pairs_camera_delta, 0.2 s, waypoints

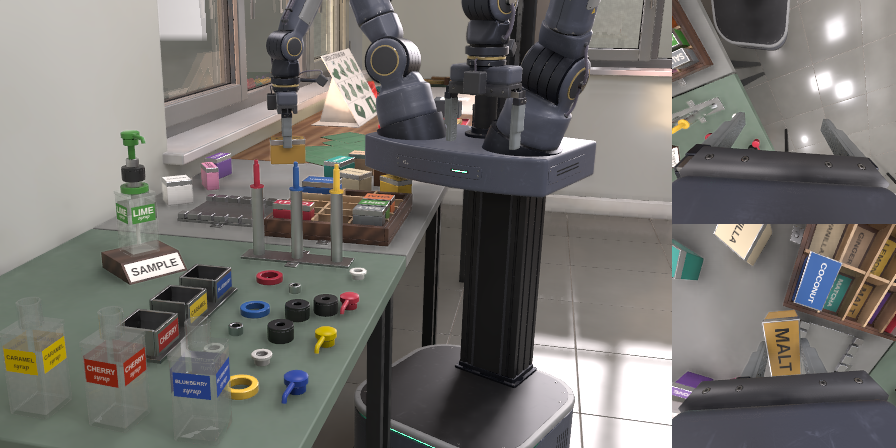R -118 -200 1822, 0 95 30, 12 29 -95, 44. L 247 -146 1279, 0 96 29, 77 19 -62, 110. Base. Camera 495, 0 -96 -29

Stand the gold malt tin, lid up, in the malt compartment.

R: position x=+21 y=+19 z=-62 rotation rx=-0.6 ry=+10.0 rz=+3.1 grip=-6 | L: position x=+0 y=+0 z=+0 rotation rx=+0.0 ry=+0.0 rz=+0.1 | base forward=+0 left=+0 turn_left=+0.0
